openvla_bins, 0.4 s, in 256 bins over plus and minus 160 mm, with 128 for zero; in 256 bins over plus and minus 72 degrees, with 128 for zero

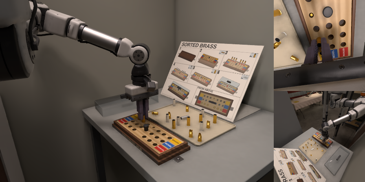R 23 88 750, 6 95 32, -84 22 -50, 10. Base. Camera 374, -6 -95 -32

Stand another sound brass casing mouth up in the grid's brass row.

128 132 130 128 128 128 58 128 128 128
